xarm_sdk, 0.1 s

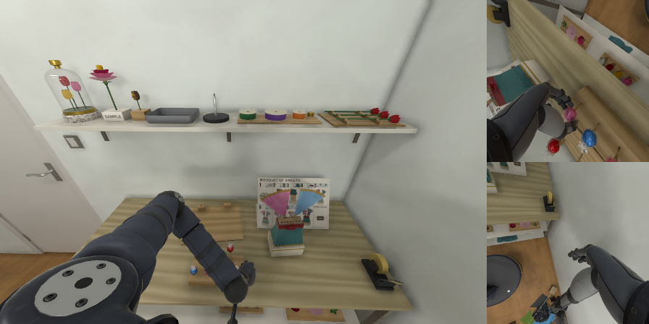R 331 -380 443, -41 11 -91, 88 -24 -42, 96, tips 15 -12 123, 21 106 124, 4 106 125, -13 107 122, -28 104 102. L 387 260 99, 22 72 -65, -64 61 46, 26, tips 16 -26 124, 24 -66 125, 6 -68 125, -10 -40 62, -21 -39 57. Base. Head 34 32. Camera 125 50 844, 71 48 -52, 56 -83 0
right.set_servo_cartesian([331.3, -380.1, 443.1, -155.1, 0.1, 74.9])
right.set_gripper_position(850)
right.move_thumb(14.9, -12.1, 123.1)
right.move_index(21.1, 105.7, 124.2)
right.move_middle(4.0, 106.3, 125.3)
right.move_ring(-12.5, 106.7, 121.6)
right.move_little(-28.2, 104.4, 102.2)
left.set_servo_cartesian([386.5, 260.3, 98.6, 144.7, 36.8, -156.6])
left.set_gripper_position(231)
left.move_thumb(15.7, -25.9, 124.1)
left.move_index(24.0, -65.8, 125.4)
left.move_middle(6.5, -68.2, 125.0)
left.move_ring(-9.6, -40.1, 62.3)
left.move_little(-20.9, -39.5, 56.6)
base.move(0.0, 0.0, 0.0)
head.move(34.2, 31.6)

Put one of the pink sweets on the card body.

right.set_servo_cartesian([331.2, -380.1, 443.1, -155.1, 0.1, 74.9])
right.move_thumb(14.9, -12.0, 123.1)
left.set_servo_cartesian([386.8, 260.1, 114.7, 144.6, 36.8, -156.6])
left.set_gripper_position(99)
left.move_thumb(16.7, -41.9, 120.1)
left.move_index(22.7, -58.0, 123.4)
left.move_middle(6.4, -61.0, 122.4)
left.move_ring(-9.6, -40.1, 59.5)
left.move_little(-20.9, -39.5, 54.9)
head.move(34.0, 31.6)
